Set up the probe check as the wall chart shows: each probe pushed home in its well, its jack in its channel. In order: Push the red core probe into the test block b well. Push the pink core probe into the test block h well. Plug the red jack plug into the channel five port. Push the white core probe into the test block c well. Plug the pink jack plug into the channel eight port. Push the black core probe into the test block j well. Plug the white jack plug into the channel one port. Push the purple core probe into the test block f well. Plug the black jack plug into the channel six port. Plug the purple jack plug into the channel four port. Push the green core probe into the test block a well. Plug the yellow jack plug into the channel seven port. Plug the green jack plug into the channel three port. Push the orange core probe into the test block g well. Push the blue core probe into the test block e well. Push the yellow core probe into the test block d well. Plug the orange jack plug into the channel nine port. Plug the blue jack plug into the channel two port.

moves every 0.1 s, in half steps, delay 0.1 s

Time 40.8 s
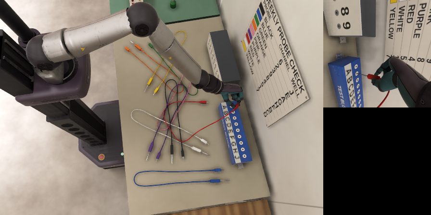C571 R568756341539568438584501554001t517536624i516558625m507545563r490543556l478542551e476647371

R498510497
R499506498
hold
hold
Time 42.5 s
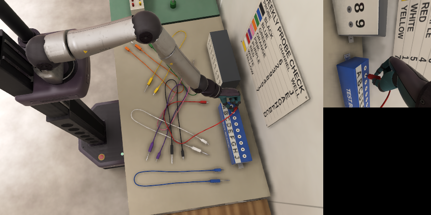C571 R568767341540568438584500554000t515537624i516559625m507545563r490543556l478542551e478657371

R493524498
R493522498
hold
hold
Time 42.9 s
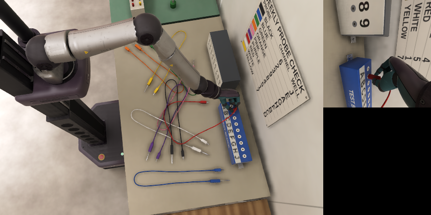C571 R568769341540567438584500554000t515537624i516559625m507545563r490543556l478542551e478658371

hold
R495512496t503519493i504480492
R496506498t501500500i500500501
R496502498t500498500i499502500
R497498500t500496500i498504499
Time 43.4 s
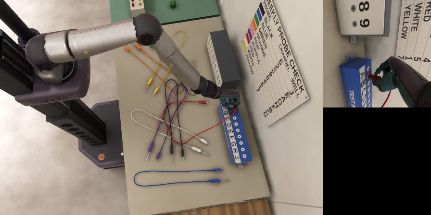C571 R568769341539568438584501554003t514535624i516561626m507545563r490543556l478542551e478659371

R499492498501500502500t501496500i499503499
R497490500
R494490502t500497500m500499503r500499502l500499502
R493488508t500498500m500500504r500499504l501498503
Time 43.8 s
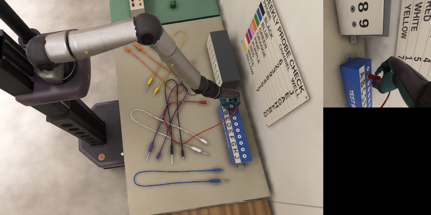C571 R568768341539568438584501554008t515531624i515564625m507545563r490543556l478542551e478658371

R488478517m500498505r500497505l501498506
R481468528m500499506r500499506l500500504
R470456543505504504500m500500504l500500503
R460452553513508507500m500501504r500500504l500500502
